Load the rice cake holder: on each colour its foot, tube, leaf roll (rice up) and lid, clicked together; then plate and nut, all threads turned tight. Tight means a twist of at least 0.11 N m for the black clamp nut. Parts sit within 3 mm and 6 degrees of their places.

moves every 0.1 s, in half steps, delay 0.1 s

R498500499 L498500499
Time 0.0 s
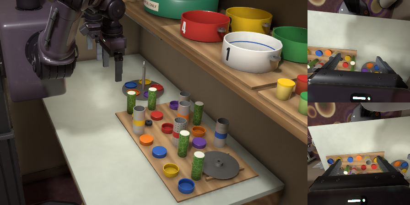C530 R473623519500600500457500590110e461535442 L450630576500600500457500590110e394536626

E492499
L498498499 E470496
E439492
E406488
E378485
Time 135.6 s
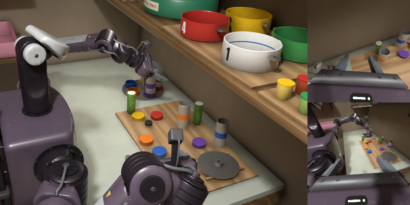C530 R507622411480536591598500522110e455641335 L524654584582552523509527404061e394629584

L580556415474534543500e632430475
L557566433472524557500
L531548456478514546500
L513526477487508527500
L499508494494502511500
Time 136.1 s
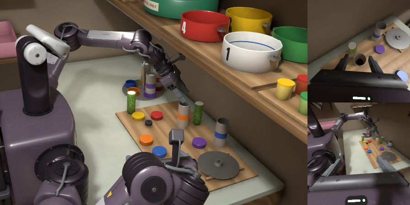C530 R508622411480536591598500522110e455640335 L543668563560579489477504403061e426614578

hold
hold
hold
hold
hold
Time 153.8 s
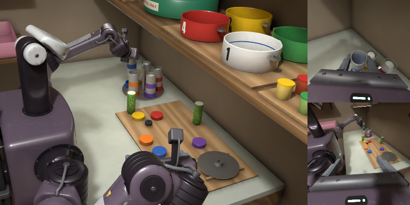C530 R507622411480536591598500522110e455641335 L483664652521555581597499475047e397645586

L497508498
hold
L498498499500500500500
hold
hold
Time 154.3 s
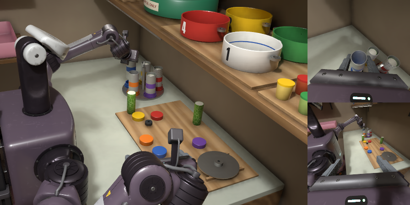C530 R507622411480536591598500522110e455641335 L483666652520557579597500476047e398645586

L498508499
L498518499
L498522499
L498522499
L498524499
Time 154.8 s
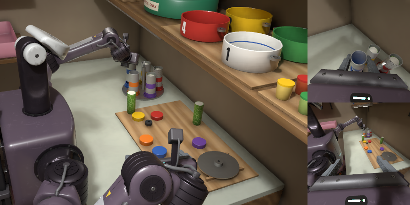C530 R507622411480536591598500522110e455641335 L483671652520557579597500475047e397646586

L498526499
L498522499
L498518499
L498514499
L500514497
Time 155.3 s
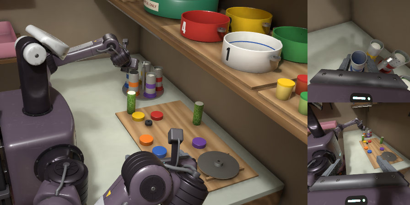C530 R507622411480536591598500522110e455641335 L483676652520557580597500476047e395647586

L498520499
L500524500
hold
hold
L500512500
L499504502496502502510
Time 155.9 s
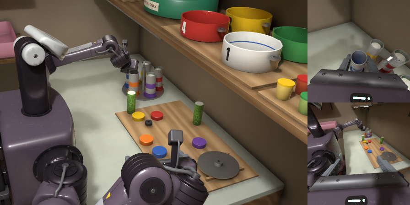C530 R507622411479536591598500522110e456641335 L483677652520556580597499476047e395647586

L499502502
hold
L498500499
hold
hold
